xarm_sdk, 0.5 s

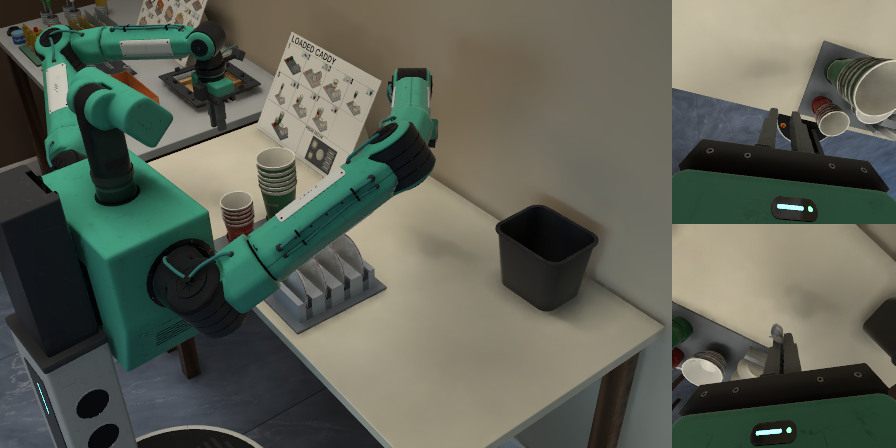R 694 -96 209, 0 0 -100, 60 -80 0, 2. L 448 305 262, 0 0 -100, 1 -100 0, 18. Camera -394 -1207 1191, 50 64 -59, 77 -64 -5
right.set_servo_cartesian([693.6, -96.0, 209.4, -179.8, -0.1, 36.6])
right.set_gripper_position(18)
left.set_servo_cartesian([448.2, 304.5, 262.2, 179.9, 0.2, 0.6])
left.set_gripper_position(137)

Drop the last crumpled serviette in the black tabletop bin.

right.set_servo_cartesian([741.0, -245.3, 230.0, -179.8, 0.1, 33.3])
right.set_gripper_position(0)
left.set_servo_cartesian([448.4, 304.2, 261.9, 180.0, 0.3, 0.6])
